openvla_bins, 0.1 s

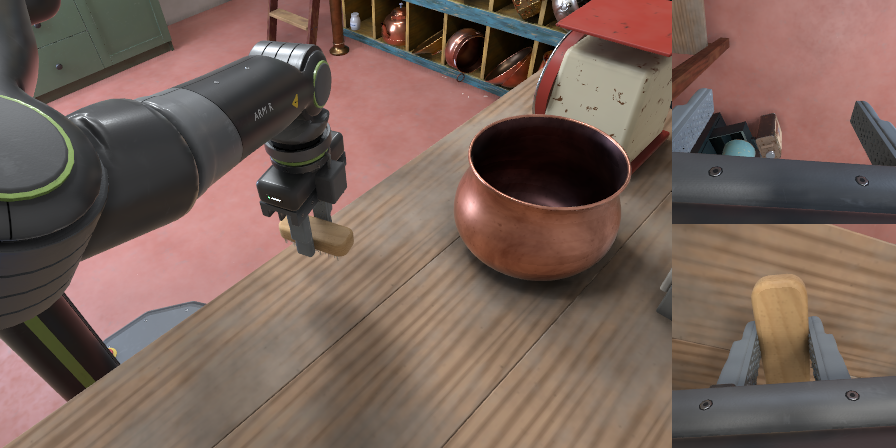R -26 12 611, 9 70 71, 46 -66 59, 35. L 5 -430 871, 9 70 71, -67 -48 56, 110. Camera 525, -9 -70 -71

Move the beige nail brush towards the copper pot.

133 129 125 128 129 129 0 128 128 128 128 128 128 255
